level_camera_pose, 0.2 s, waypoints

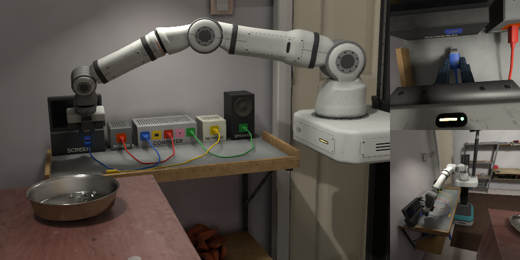R -348 390 1570, -9 92 39, 97 -1 25, 18. Base. Camera 442, -1 22 97, 100 3 0
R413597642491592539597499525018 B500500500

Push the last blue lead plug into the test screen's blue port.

R412598646491592539597499525000
